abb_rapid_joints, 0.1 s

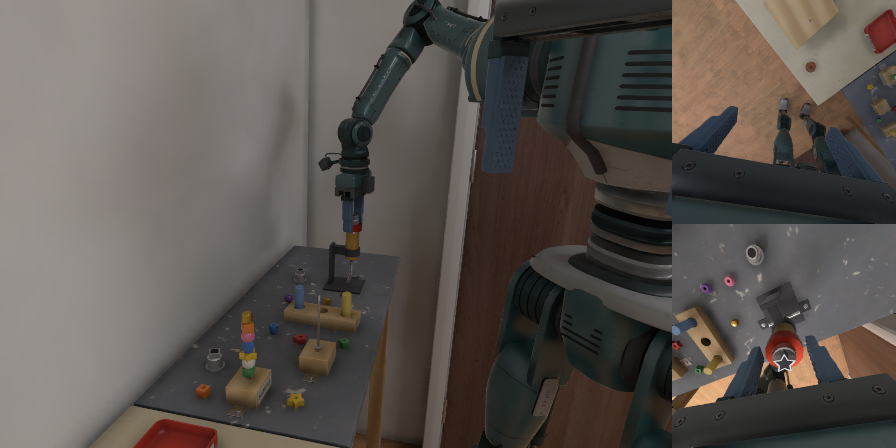R joints 13 114 -66 119 92 -36 58, 203 -501 160, -1 2 -100, -74 -67 0, 53. L joints 110 51 -93 109 106 -97 58, 420 217 410, 0 0 -100, 0 -100 0, 110. Torso joints 508. Base. Camera 644 390 445, -39 -88 -28, -92 40 3
T_ROB_R: MoveAbsJ [13.4,114.3,-65.6,119.0,92.3,-35.9,57.6], vmax, fine, tool0;
T_ROB_R: g_MoveTo 53.3;
T_ROB_L: MoveAbsJ [110.0,51.4,-93.5,108.8,105.9,-97.5,58.2], vmax, fine, tool0;
T_ROB_L: g_MoveTo 110.0;
Set_torso [508.3];
Set_base [0.0,0.0,0.0];

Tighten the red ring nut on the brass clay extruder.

T_ROB_R: MoveAbsJ [13.8,114.3,-65.8,119.2,91.6,-36.1,28.2], vmax, fine, tool0;
Set_base [0.1,0.0,0.0];
